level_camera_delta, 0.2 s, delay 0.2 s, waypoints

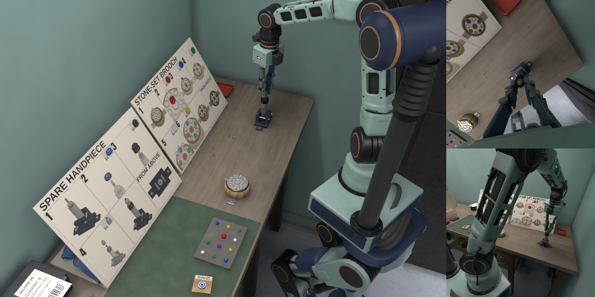R 147 916 1275, 0 100 0, 73 0 69, 19. Camera 1914, 0 69 73, 100 0 0

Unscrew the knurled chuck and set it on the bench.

R500498500500500501511
